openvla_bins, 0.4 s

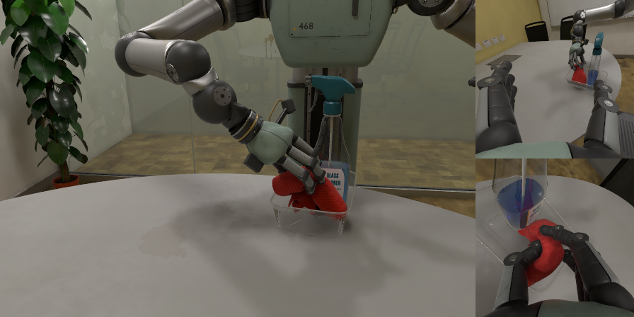R 141 37 755, 77 58 26, 41 -14 -90, 11, tips 0 -15 144, 23 -13 140, 0 14 147, -23 0 144. L 459 -136 666, -95 26 -19, -22 -8 97, 126, tips 0 76 145, 23 -74 147, 0 -74 147, -23 -74 147. Camera 392, -3 -94 -34

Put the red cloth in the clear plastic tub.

143 147 135 128 128 128 0 128 128 128 128 128 128 128 128 128 128 128 128 128 128 128 128 128 128 255 128 128 128 128 128 128 128 128 128 128 128 128
